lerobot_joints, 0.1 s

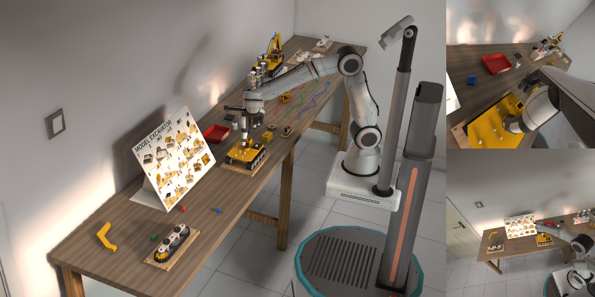R joints -24 12 107 -63 81 89, 580 86 109, 2 1 -100, 34 -94 0, 97, tips 34 8 176, 34 126 178, 9 126 178, -14 57 94, -30 56 85. Torso joints 427. Base. Camera -154 2231 1447, 31 -79 -53, -93 -37 0
{"j1.pos": -24.0, "j2.pos": 12.2, "j3.pos": 106.7, "j4.pos": -63.2, "j5.pos": 81.3, "j6.pos": 89.2, "grip.pos": 71, "thumb_x.pos": 33.5, "thumb_y.pos": 8.0, "thumb_z.pos": 176.2, "index_x.pos": 33.7, "index_y.pos": 126.0, "index_z.pos": 178.5, "middle_x.pos": 8.8, "middle_y.pos": 126.0, "middle_z.pos": 177.9, "ring_x.pos": -13.7, "ring_y.pos": 56.7, "ring_z.pos": 94.0, "little_x.pos": -30.4, "little_y.pos": 55.6, "little_z.pos": 84.7, "t1.pos": 426.5, "forward.pos": 0.0, "left.pos": 0.0, "turn_left.pos": 0.0}

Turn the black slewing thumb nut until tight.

{"j1.pos": -23.4, "j2.pos": 15.1, "j3.pos": 104.0, "j4.pos": -64.0, "j5.pos": 81.1, "j6.pos": 87.7, "grip.pos": 70, "thumb_x.pos": 12.5, "thumb_y.pos": 10.0, "thumb_z.pos": 176.2, "index_x.pos": 33.7, "index_y.pos": 126.1, "index_z.pos": 178.5, "middle_x.pos": 8.9, "middle_y.pos": 126.8, "middle_z.pos": 178.0, "ring_x.pos": -13.8, "ring_y.pos": 56.7, "ring_z.pos": 93.3, "little_x.pos": -30.2, "little_y.pos": 55.6, "little_z.pos": 84.8, "t1.pos": 426.1, "forward.pos": -0.3, "left.pos": 0.0, "turn_left.pos": 0.0}
